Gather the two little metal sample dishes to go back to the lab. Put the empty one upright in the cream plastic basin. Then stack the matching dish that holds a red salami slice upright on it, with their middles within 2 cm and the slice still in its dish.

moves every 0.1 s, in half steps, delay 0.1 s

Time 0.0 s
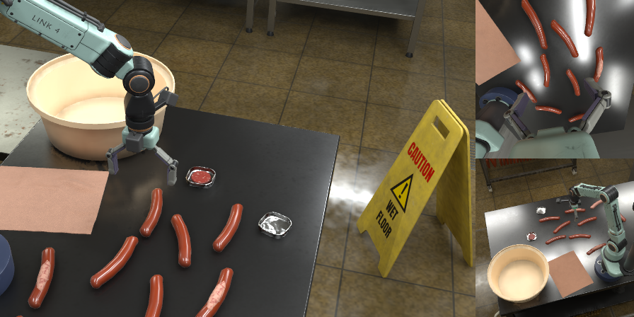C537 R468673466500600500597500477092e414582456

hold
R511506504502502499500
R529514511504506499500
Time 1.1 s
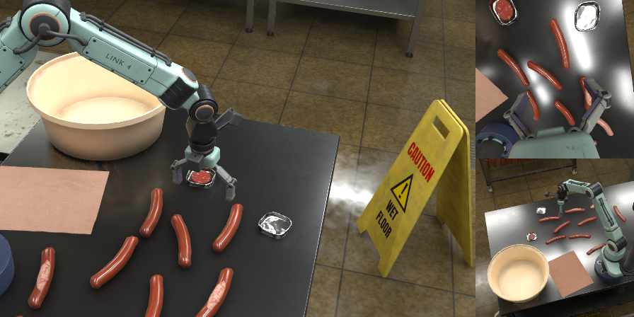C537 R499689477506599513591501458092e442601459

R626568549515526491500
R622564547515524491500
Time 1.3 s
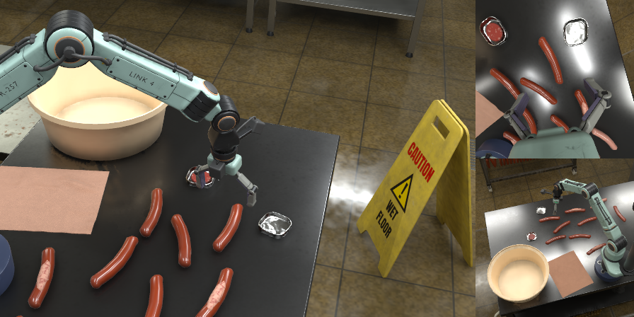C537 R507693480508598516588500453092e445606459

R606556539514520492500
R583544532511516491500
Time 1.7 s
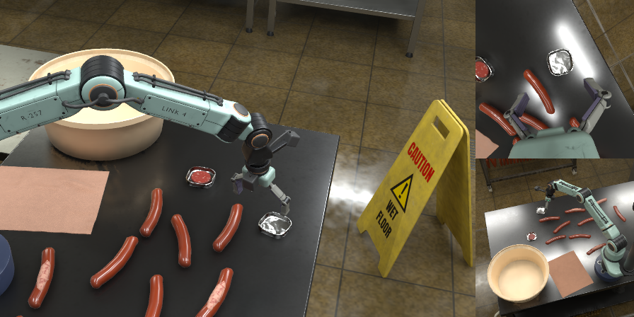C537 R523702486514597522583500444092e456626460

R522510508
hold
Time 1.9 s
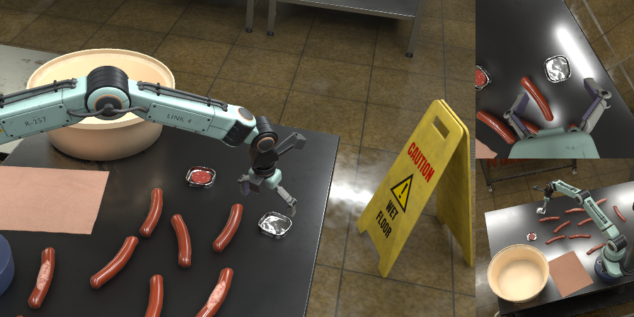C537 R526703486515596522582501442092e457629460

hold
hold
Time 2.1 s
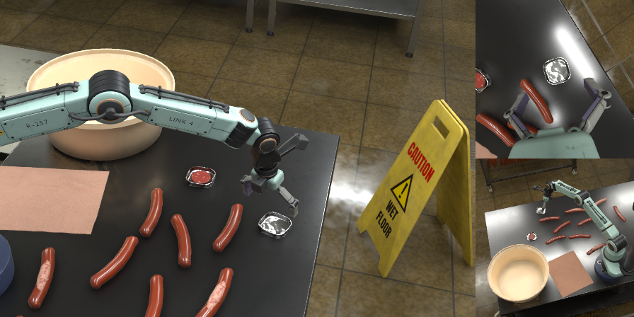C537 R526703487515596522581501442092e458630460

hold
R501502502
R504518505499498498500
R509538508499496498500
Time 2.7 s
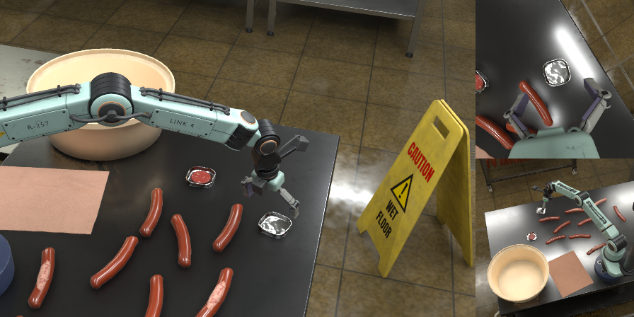C537 R527705487516596522582500443092e458632461

R514568515
R511554511
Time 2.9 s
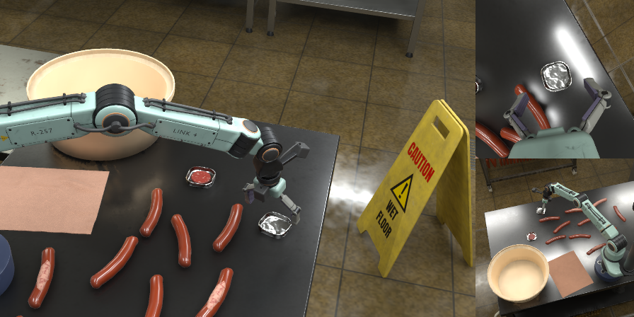C537 R528712488515596523583500445092e460642462

R506534508
hold
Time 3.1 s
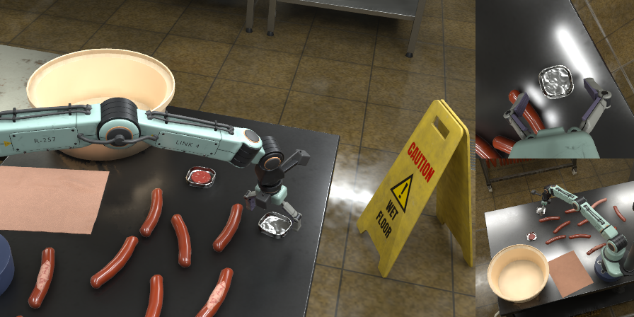C537 R529716489515596523584500445092e460645462

hold
R500502500500500500464
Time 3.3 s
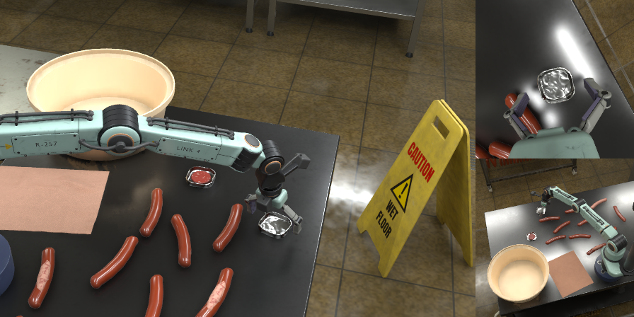C537 R529718490515596523584500445092e460647463

hold
hold
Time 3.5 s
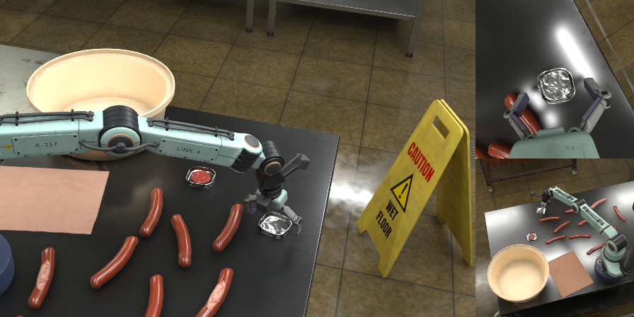C537 R529718490515596523584500445092e460647463

hold
hold
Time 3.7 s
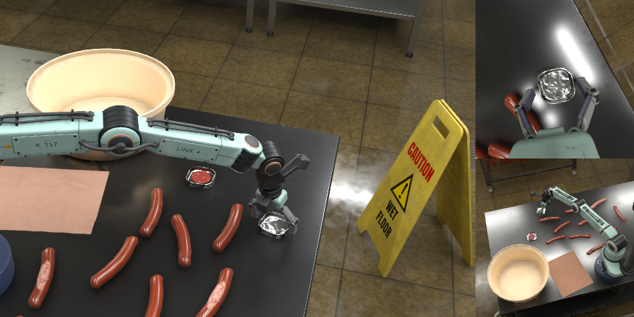C537 R529718490515596523584500445060e460647463

R500502500
R500500500
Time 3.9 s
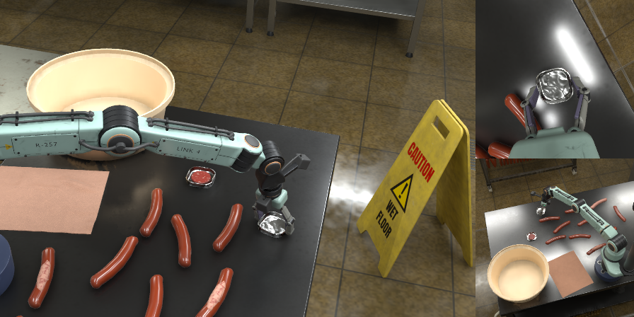C537 R529718490515596523584500445058e460647463

R500488500
R500474500
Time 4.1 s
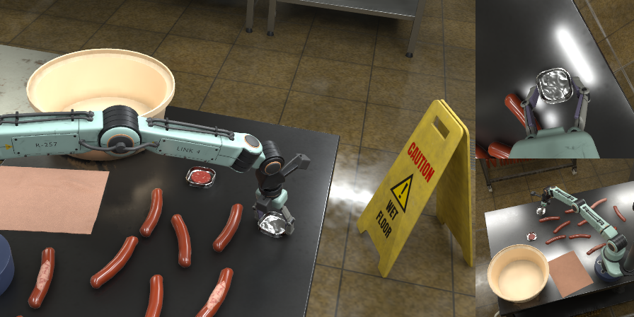C537 R529717490515596523584500445058e460647463

R500454500
R500440500
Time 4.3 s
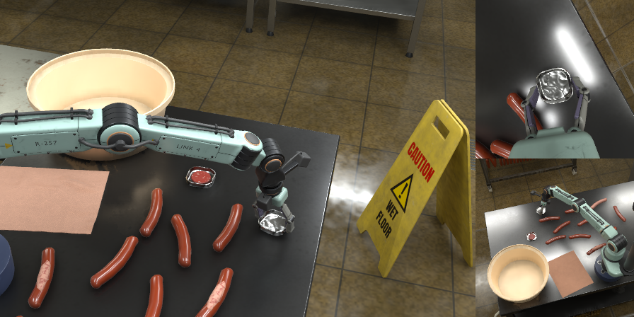C537 R529715490515596523584500445058e460645463

R500440500
R500448500
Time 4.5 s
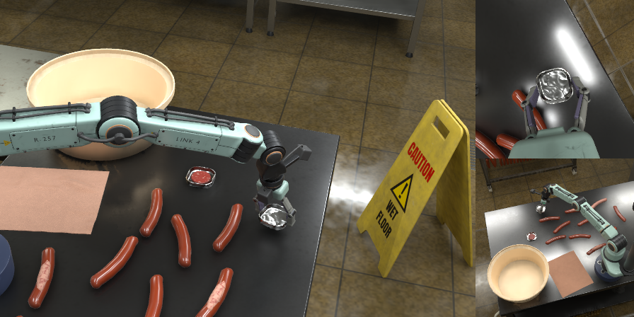C537 R529710490515596523584500445058e459641462

R500466500
R500482500
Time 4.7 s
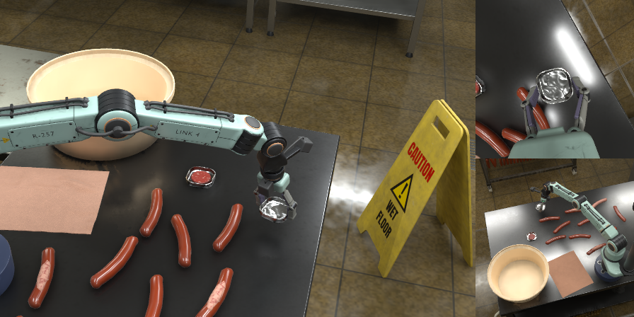C537 R529706490515596523584500445058e459639462

hold
hold
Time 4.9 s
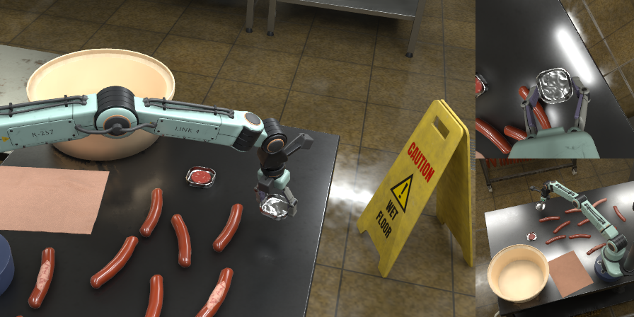C537 R529705490515596523584500445058e459638462

hold
hold
R487492513500498500500
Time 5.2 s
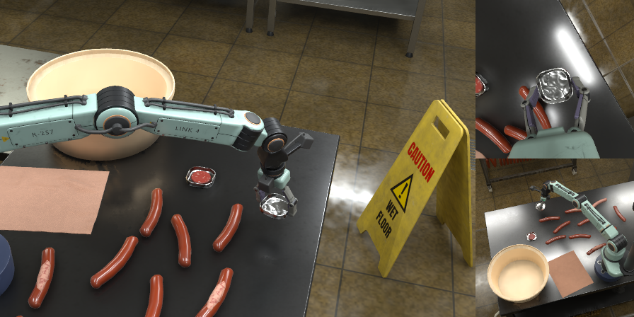C537 R529705490515596523584500445058e459638462

R469484529500496500500
R444470551500492500500
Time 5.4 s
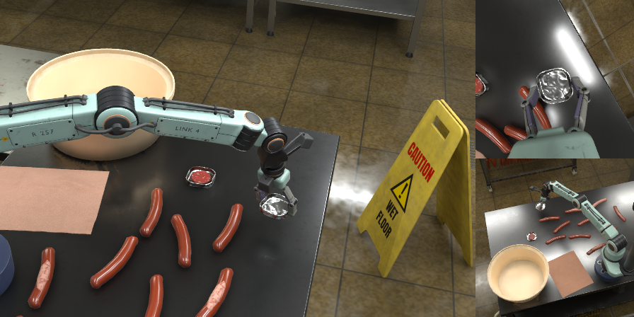C537 R529705491515596523584500446058e458636463

R423460570500490500500
R408452584500488500500
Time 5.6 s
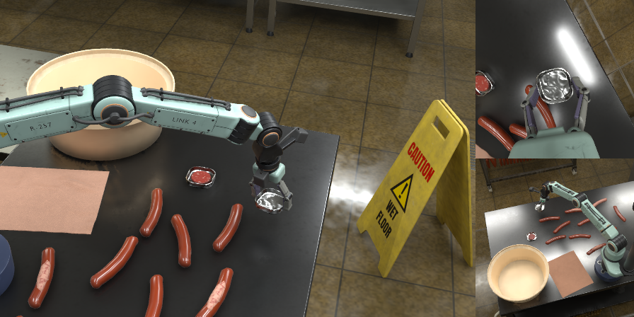C537 R524703495514596523585500448058e456628465

R399448591500486500500
R394446595500486500500
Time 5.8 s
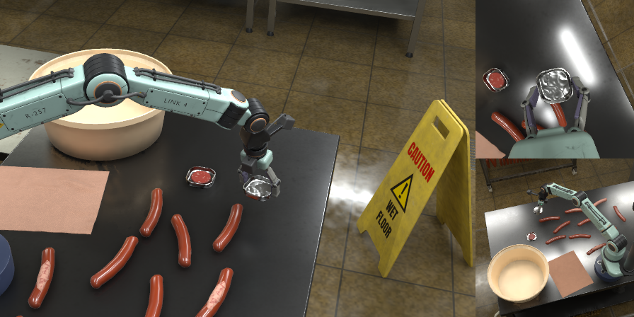C537 R517699502514596524587500451058e452620469

R391446598501486502500
R389448599501486502500e443432531
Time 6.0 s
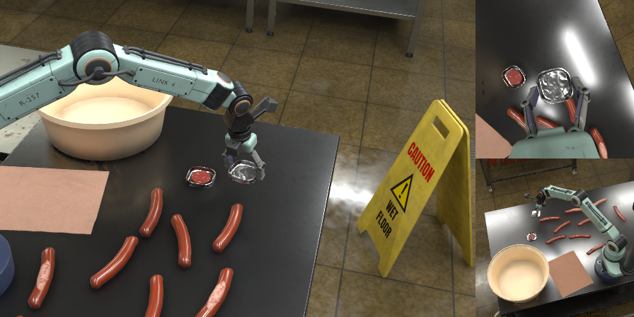C537 R509695509513596524589500454058e447614472

R389448599501486502500
R391450600500486500500
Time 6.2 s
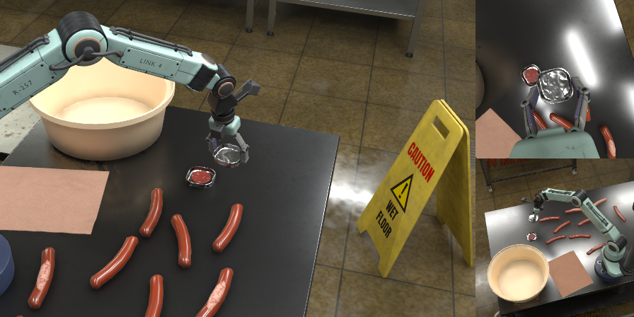C537 R503692515512596525590500456058e445611473

R391450600500486500500
R391452600500486500500
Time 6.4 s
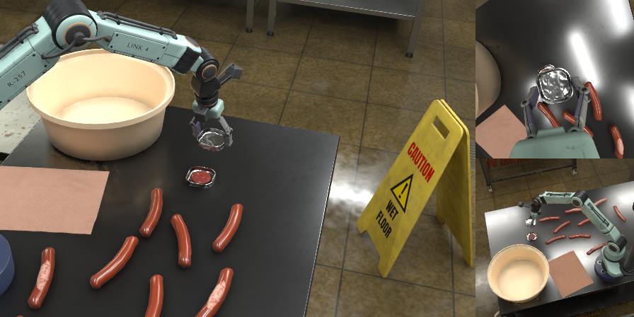C537 R492687525511596525592500461058e439605477

R389454599500486500500
R389456602500484500500
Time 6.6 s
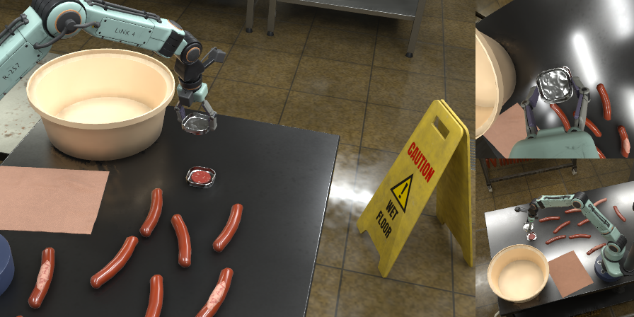C537 R484683533510596526593500464058e434602480

R389462602500484500500
R387474603501486502500
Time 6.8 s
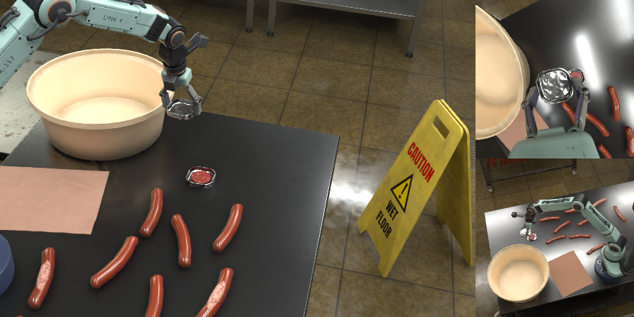C537 R477680539509596526594500467058e432601481

R387488603501486502500
R389512599500486500500
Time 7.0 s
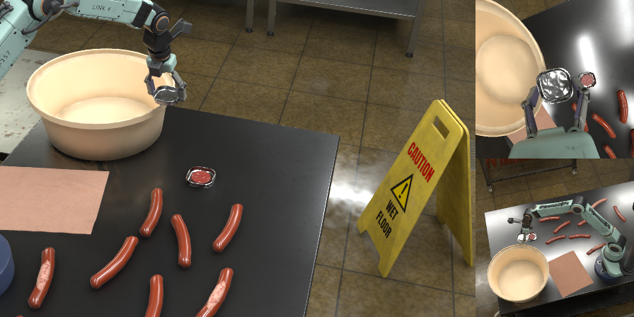C537 R469678547508596526596500471058e428600485

R392540596500486500500
R404570588500486500500
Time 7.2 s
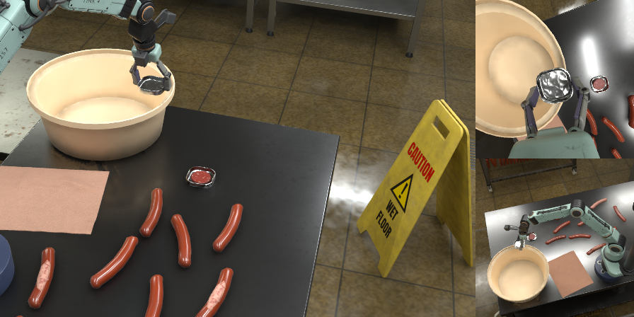C537 R458678557507596527597500475058e424602491

R412594579500486500500
R423614567500486500500
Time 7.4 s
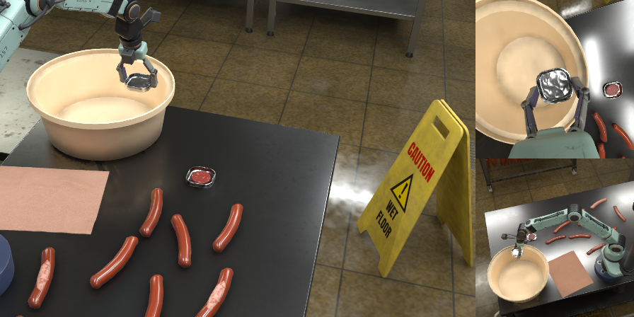C537 R452682562506596527598500478058e423604494

R433624560500488500500
R442628550500490500500
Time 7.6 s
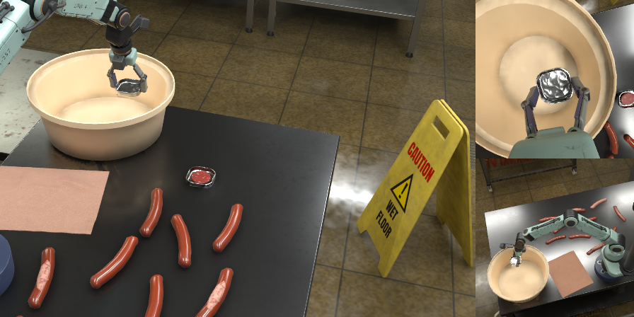C537 R445693569505596527598500483058e422612502

R452622542
R465604530
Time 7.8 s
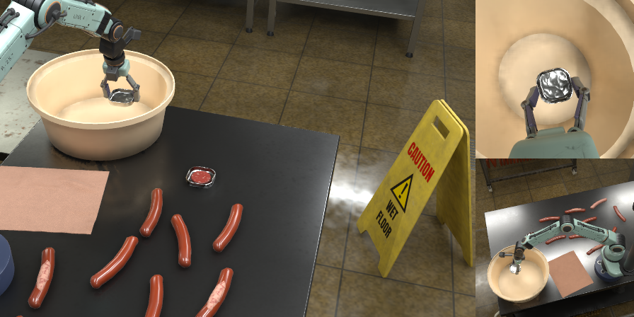C537 R442700572504596527599500485058e421616505

R479582519
R491554507
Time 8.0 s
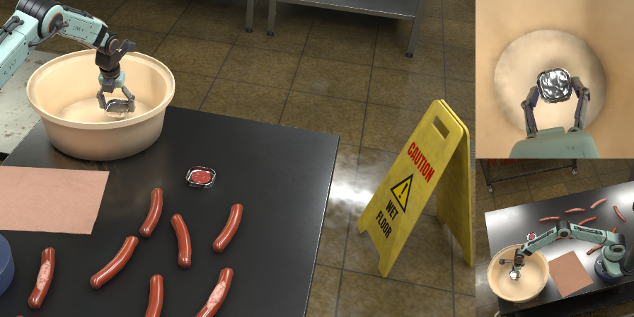C537 R438709575504596527599500486058e420622509

R497534502
R498518501
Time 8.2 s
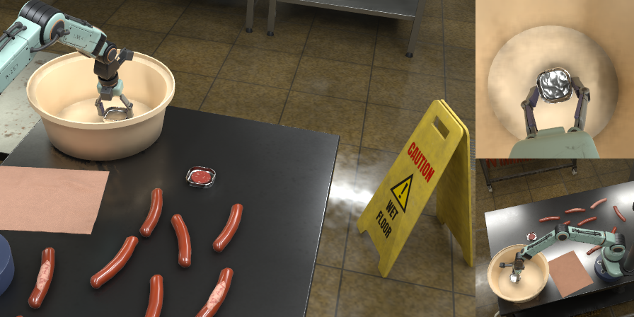C537 R437715576504596527599500486058e420626511

hold
hold
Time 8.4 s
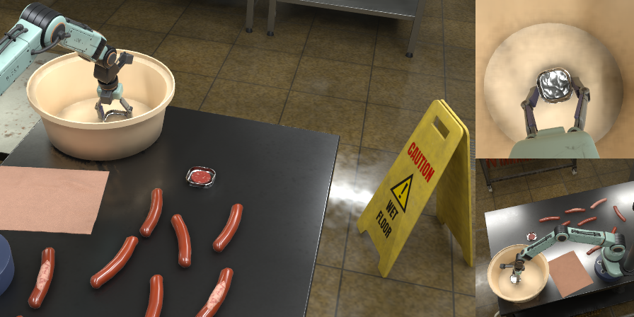C537 R437716576504596527599500486058e420627511

hold
R500502500500500500520
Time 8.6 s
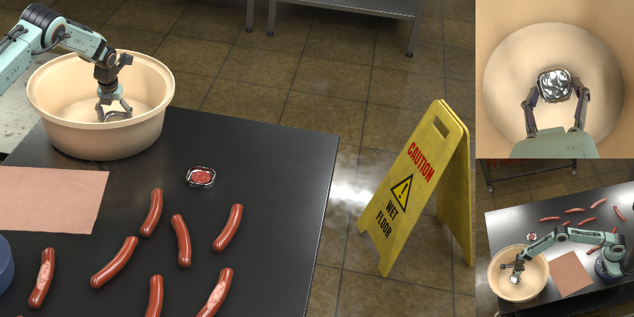C537 R437717576504596527599500486058e420627511

hold
hold
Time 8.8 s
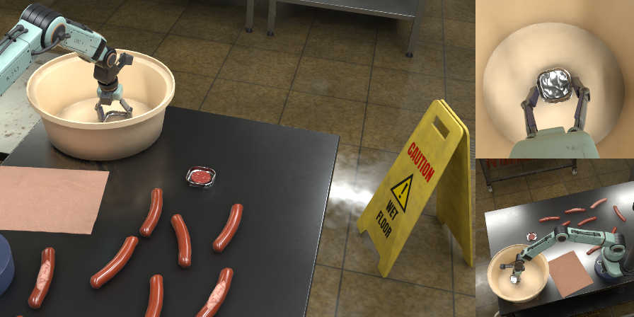C537 R437717576504596527599500486066e420627511

hold
R502496499500500500514
